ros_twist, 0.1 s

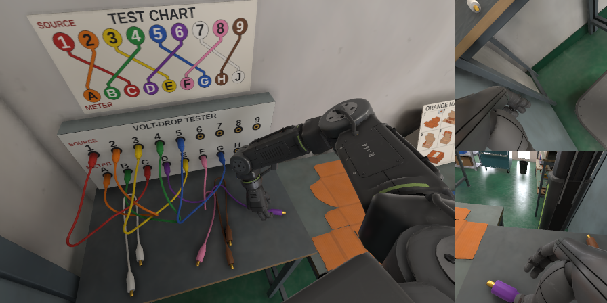R 383 -312 922, -4 -53 -85, -82 50 -28, 29, tips 12 19 104, 20 60 105, 5 60 105, -9 33 55, -18 33 50. L 124 222 793, -34 6 -94, -94 4 34, 81, tips 13 10 103, 18 -89 104, 3 -90 105, -11 -90 102, -24 -88 86. Base. Head -26 47. Camera 123 -35 1574, 61 -30 -73, -43 -90 0

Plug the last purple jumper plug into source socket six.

right_twist: {linear: {x: -0.004, y: -0.055, z: -0.089}, angular: {x: 0.04, y: -0.03, z: -0.01}}
right_gripper: {position: 0.029}
right_thumb: {thumb_x: 0.000, thumb_y: 0.000, thumb_z: 0.000}
right_index: {index_x: 0.000, index_y: 0.000, index_z: 0.000}
right_middle: {middle_x: 0.000, middle_y: 0.000, middle_z: 0.000}
right_ring: {ring_x: 0.000, ring_y: 0.000, ring_z: 0.000}
right_little: {little_x: 0.000, little_y: 0.000, little_z: 0.000}
left_twist: {linear: {x: 0.000, y: 0.000, z: 0.000}, angular: {x: 0.00, y: 0.00, z: 0.00}}
left_gripper: {position: 0.081}
left_thumb: {thumb_x: 0.000, thumb_y: 0.000, thumb_z: 0.000}
left_index: {index_x: 0.000, index_y: 0.000, index_z: 0.000}
left_middle: {middle_x: 0.000, middle_y: 0.000, middle_z: 0.000}
left_ring: {ring_x: 0.000, ring_y: 0.000, ring_z: 0.000}
left_little: {little_x: 0.000, little_y: 0.000, little_z: 0.000}
cmd_vel: {linear: {x: 0.000, y: 0.000}, angular: {z: 0.00}}
head: {pan: 0.00, tilt: 0.00}
